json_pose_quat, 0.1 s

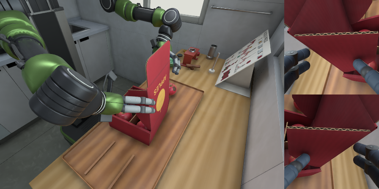R 665 -175 220, 44 73 -53, 81 -7 58, 70, tips 0 -44 145, 12 43 147, -12 43 147. L 652 36 220, 54 -66 -53, -79 -18 -58, 70, tips 0 44 145, 12 -42 146, -12 -43 147. Base. Camera 815 -415 528, -39 63 -67, 85 53 1
{"right": {"position": [0.665, -0.175, 0.220], "rotation": [0.068, -0.551, -0.678, -0.481], "gripper": 0.070, "thumb": [0.000, -0.044, 0.145], "index": [0.012, 0.043, 0.147], "middle": [-0.012, 0.043, 0.147]}, "left": {"position": [0.652, 0.036, 0.220], "rotation": [0.034, 0.596, -0.638, 0.486], "gripper": 0.070, "thumb": [0.000, 0.044, 0.145], "index": [0.012, -0.042, 0.146], "middle": [-0.012, -0.043, 0.147]}, "base": [0.000, 0.000, 0.000]}

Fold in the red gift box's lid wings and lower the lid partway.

{"right": {"position": [0.654, -0.170, 0.217], "rotation": [0.056, -0.468, -0.725, -0.503], "gripper": 0.072, "thumb": [0.000, -0.046, 0.146], "index": [0.012, 0.044, 0.147], "middle": [-0.012, 0.044, 0.147]}, "left": {"position": [0.642, 0.029, 0.218], "rotation": [0.018, 0.518, -0.692, 0.503], "gripper": 0.071, "thumb": [0.000, 0.045, 0.146]}}
